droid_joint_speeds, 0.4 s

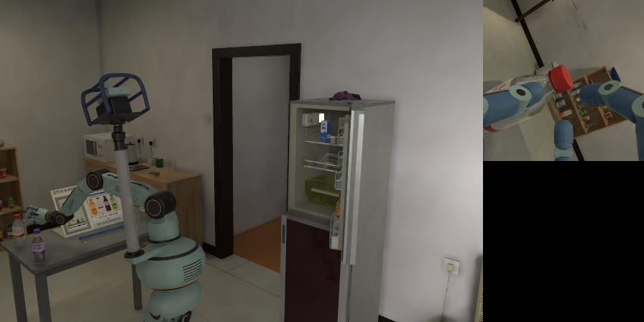R joints -20 64 69 -11 -45 65, 785 329 976, 88 46 -7, 43 -75 51, 35, tips 0 -28 145, 21 12 144, -21 12 144. Torso joints 290. Base. Camera -1555 1153 1761, 64 -74 -21, -75 -66 0

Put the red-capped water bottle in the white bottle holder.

[-0.02, 0.33, -0.71, -0.06, 0.38, 0.10, 0.63, 0.000, 0.000, 0.000, 0.000, 0.000, 0.000, 0.000, 0.000, 0.000, 0.000, 0.000, 0.000, 0.000]
